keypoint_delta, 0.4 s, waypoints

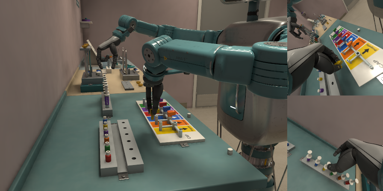R -162 142 1017, 5 97 -24, -98 0 -20, 21, tips 15 22 124, 15 72 125, 6 44 74. L 32 240 706, 0 100 -1, 21 -1 -98, 7, tips 15 -36 124, 23 -57 125, 7 -58 125. Base. Camera 335, 0 26 96, 100 0 0

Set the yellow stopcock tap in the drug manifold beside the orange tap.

R500500500504500501495500499t500500500i500500500m500500500 L571502527500499509503499496t501485494i498509497m499508496 B500500500
